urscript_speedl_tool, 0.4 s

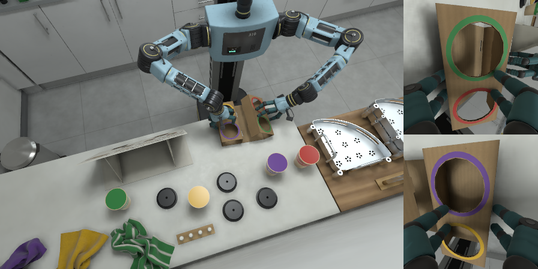R 91 1031 533, 26 96 5, -95 27 -18, 70, tips 18 -43 129, 19 43 129, -19 43 129, -19 -43 129. L 285 1025 570, -74 66 -12, -65 -75 -12, 74, tips 19 45 129, 19 -45 129, -19 -45 129, -19 43 129. Base. Camera 1087, -1 91 41, 100 2 0

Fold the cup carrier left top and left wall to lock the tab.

speedl(in_tool([0.000, 0.001, 0.000, 0.00, 0.00, 0.00]), a=5) # right
rq_move(128) # right
set_thumb([0.000, 0.000, 0.000]) # right
set_index([0.000, 0.000, 0.000]) # right
set_middle([0.000, 0.000, 0.000]) # right
set_ring([0.000, 0.000, 0.000]) # right
speedl(in_tool([-0.001, 0.032, 0.031, 0.66, 0.00, 0.01]), a=5) # left
rq_move(127) # left
set_thumb([0.000, -0.003, 0.001]) # left
set_index([0.000, 0.003, -0.001]) # left
set_middle([0.000, 0.003, 0.001]) # left
set_ring([0.000, 0.000, 0.000]) # left
set_base([0.000, 0.000, 0.000])
